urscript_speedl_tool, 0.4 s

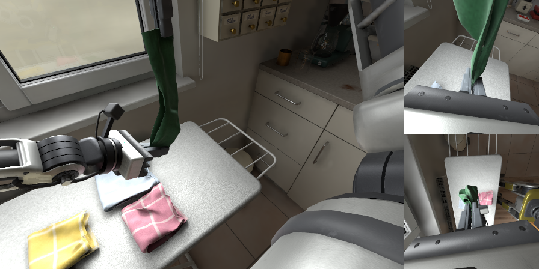R -66 91 366, 0 100 0, 73 1 -68, 4. L -98 346 320, 60 53 60, 70 0 -71, 4. Base. Head -37 43. Camera 1353, 0 68 73, 100 0 0

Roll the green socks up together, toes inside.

speedl(in_tool([0.000, 0.000, 0.001, 0.00, 0.00, 0.00]), a=5) # right
rq_move(254) # right
speedl(in_tool([0.000, 0.000, 0.000, 0.00, -0.01, -0.23]), a=5) # left
rq_move(255) # left
set_base([0.000, 0.000, 0.000])
set_head([0.00, 0.00])
